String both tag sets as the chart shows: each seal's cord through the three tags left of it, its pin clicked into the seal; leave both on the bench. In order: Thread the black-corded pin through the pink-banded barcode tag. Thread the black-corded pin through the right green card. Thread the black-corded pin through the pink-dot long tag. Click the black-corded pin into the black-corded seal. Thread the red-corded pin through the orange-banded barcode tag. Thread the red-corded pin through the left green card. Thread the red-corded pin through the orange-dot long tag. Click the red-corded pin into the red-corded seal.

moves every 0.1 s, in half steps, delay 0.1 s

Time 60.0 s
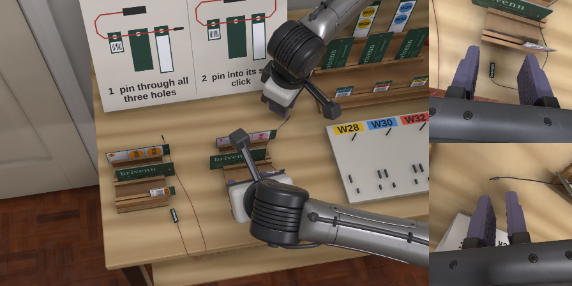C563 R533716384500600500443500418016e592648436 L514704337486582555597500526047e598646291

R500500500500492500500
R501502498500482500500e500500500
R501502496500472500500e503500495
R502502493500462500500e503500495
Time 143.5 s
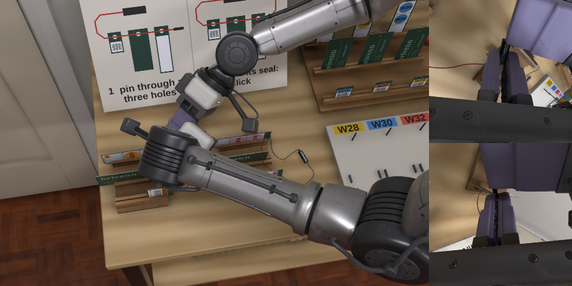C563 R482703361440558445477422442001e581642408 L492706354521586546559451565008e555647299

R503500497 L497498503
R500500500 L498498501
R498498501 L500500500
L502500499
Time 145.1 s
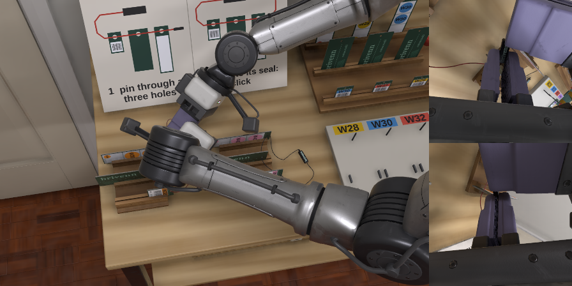C563 R482703361441558444476421443001e580642408 L492706354520586546559452565008e555647299

R498500501
R500498500
R508490508
R518480522
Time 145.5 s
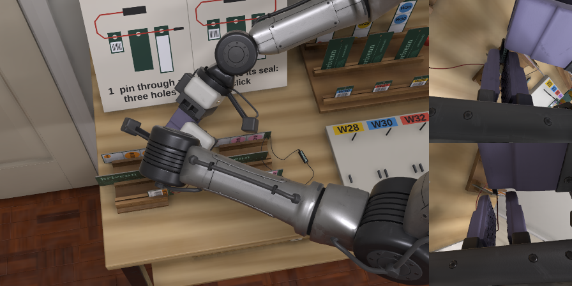C563 R482703361441558444476421443015e580642408 L493706354520586546559452565008e555647299

R517470541503500495500
R508464554503500489500 L502502499498502501500
R495476549506500478500 L502504491491510506500
R488494541511500466500 L505508482485518512500
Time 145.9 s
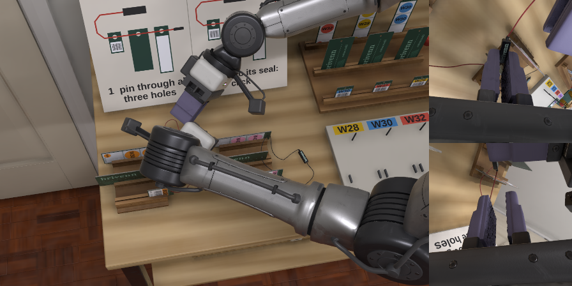C563 R485697369443561445473423442015e586641410 L493706354521587546559452565008e555647299

R484502531512500459500 L504512478480524518500
R483504529511500458500 L501516481480526518500
R484506531513500457500 L497516488479526516500
R485506529513500457500 L497516488479526516500
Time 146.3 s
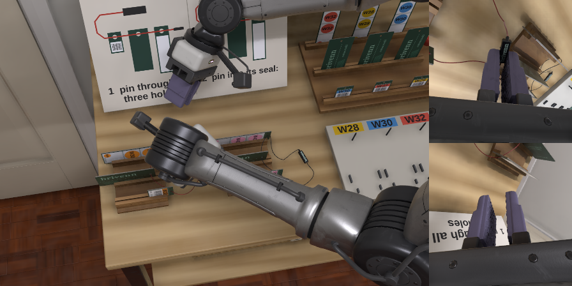C563 R482697376462578450455437437015e579643407 L494708350517593531573467560008e555647296

R486506526512500459500 L496516486479526516500
R488506526510500462500 L496518486479524516500
R490504517508500475500 L495524489478526518500
L497532490480524518500
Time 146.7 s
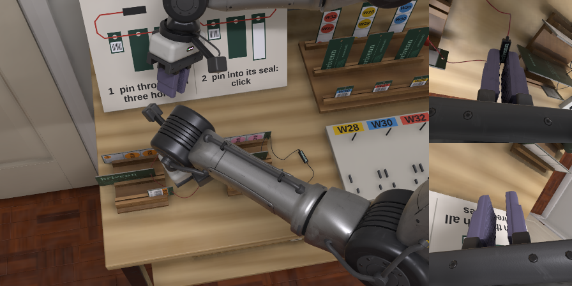C563 R479698382486589457439458432015e567646407 L493712348510598515586484548008e553647295

L501542496483520513500e486498504
L498544501488516509500
R500500500500500500500 L495536504493510506500
L499526502
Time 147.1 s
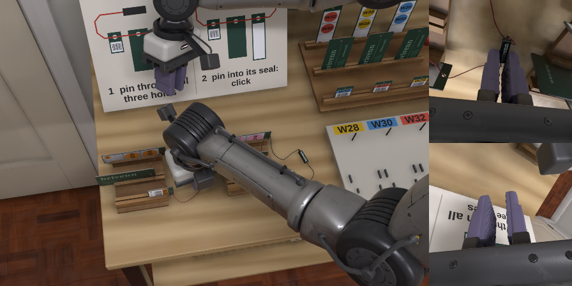C563 R479698383490591459438462432015e564647407 L492721347501600501594499535008e550646297

L502516499498500501500
R500500500
hold
hold
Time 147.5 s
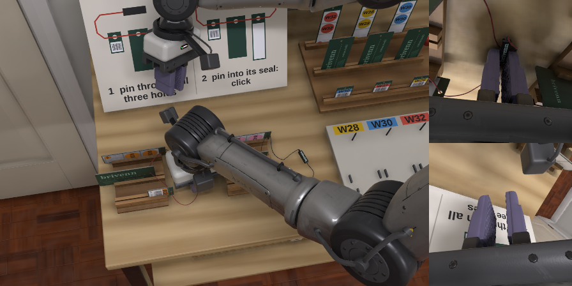C563 R479698383490591459438462432015e564647407 L492723347500600500594500534008e549646298

hold
hold
hold
hold
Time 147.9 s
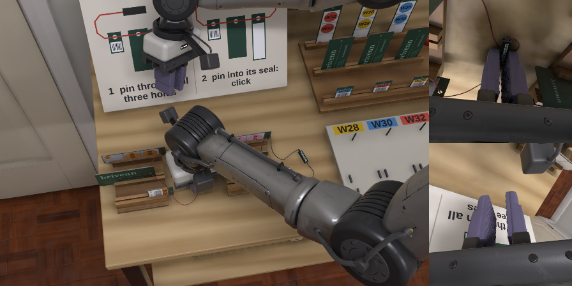C563 R479698383490591459438462432015e564647407 L492723347500600500594500534008e549646298

hold
hold
R502496499501500498524 L502502499500500500514
R504492499500500494500 L502500499500500500509
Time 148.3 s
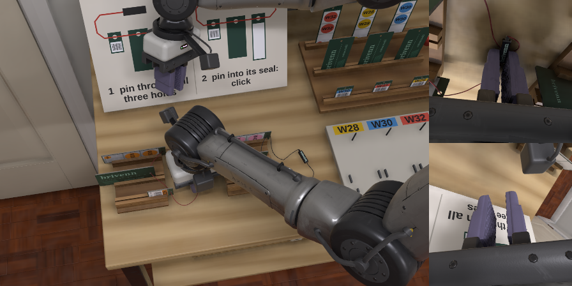C563 R479698383490591459438462432015e564647407 L492723347500600500594500534008e549646298

R503490497502500493500 L500490500
R503488497502500493500 L500476500
R505488496502500491500 L500450500
R505488496502500491500 L501436498502500501500e509500473
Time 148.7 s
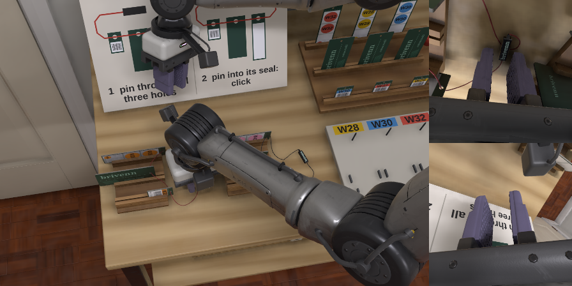C563 R480697383494591460436466431027e563647406 L492721347500600500594500534019e550646297

R506488498504500491500 L497444497512504507500
R505486496504500491500 L494464491524508512500
R505486496502500491500 L495474489531510514500
R505488496502500491500 L495474489531510516500
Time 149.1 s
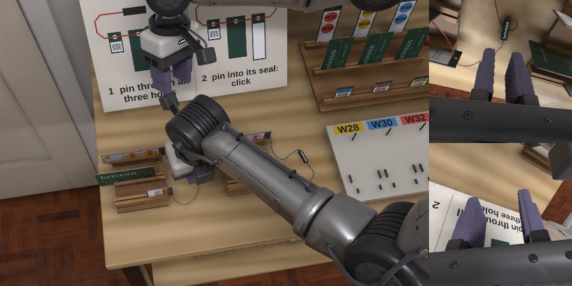C563 R481694382500592462434472431039e562647405 L491710346496600508595502532017e553646290

R504488499502500491500 L494474491531510516500
R504490499502500491500 L492476492531510516500
R504490499502500491500 L492476492531510516500e517490450
R506490498502500493500 L494474491531510516500
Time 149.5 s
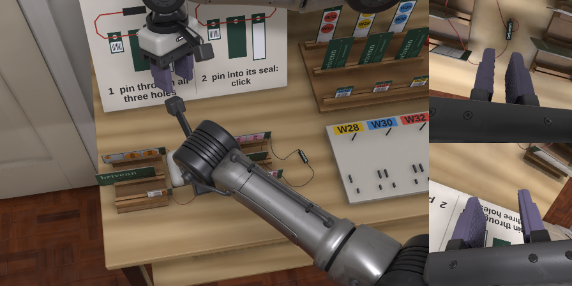C563 R482691382506593463432476430039e560647405 L490705344486594531596506526017e559645280

R504490499502500493500 L494474491533510516500
R504492499502500493500e493502512 L494474491533510516500
R502492499503500495500e491502521 L492474494531510516500
R502492499503500495500e493502521 L492474494532510518500
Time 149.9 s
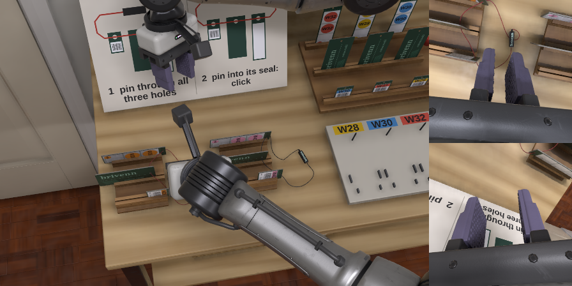C563 R483689381511593464431481430039e559647405 L489700342478582553597512521017e562643270

R502494499501500496500e492502510 L492474494532510518500
R503496497499500496500 L494476491529510515500
L495482495519506509500
R500498500
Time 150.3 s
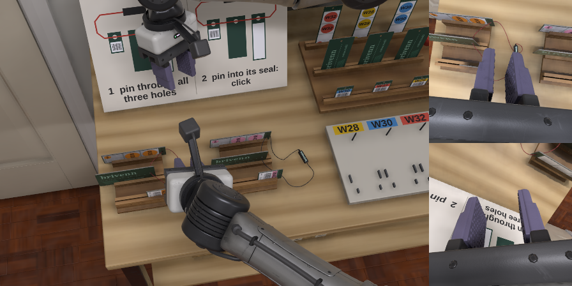C563 R483688381513593465431484430039e558647407 L487694341474566570596520517017e562639262

hold
hold
hold
hold
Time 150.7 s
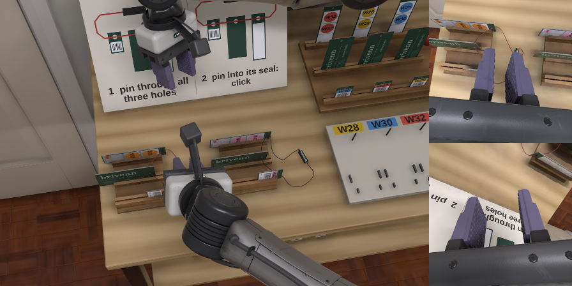C563 R483688381514593465431484430039e558647407 L487693341473563573596521517017e562639261

hold
hold
hold
hold
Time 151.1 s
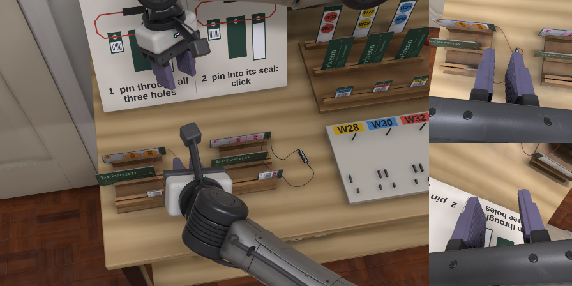C563 R483688381514593465431484430039e558647407 L487693341473563573596521517017e562639261

hold
hold
hold
hold
hold
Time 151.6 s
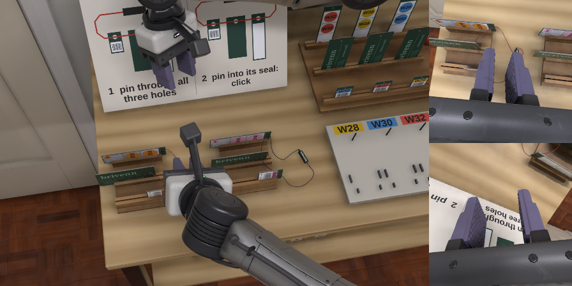C563 R483688381514593465431484430039e558647407 L487693341473563573596521517017e562639261

hold
hold
hold
hold
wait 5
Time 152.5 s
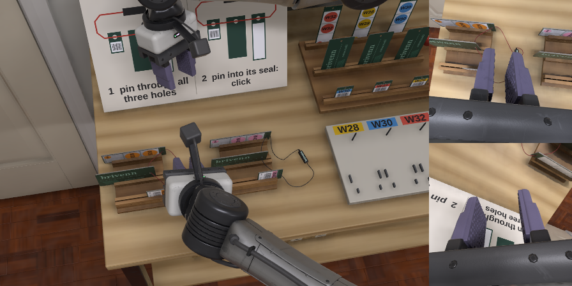C563 R483688381514593465431484430039e558647407 L487693341473563573596521517017e562639261

hold
hold
hold
hold
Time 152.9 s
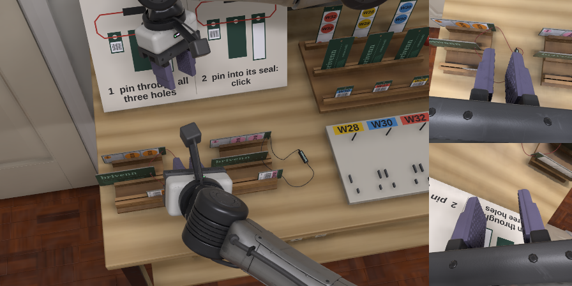C563 R483688381514593465431484430039e558647407 L487693341473563573596521517017e562639261

hold
hold
hold
hold
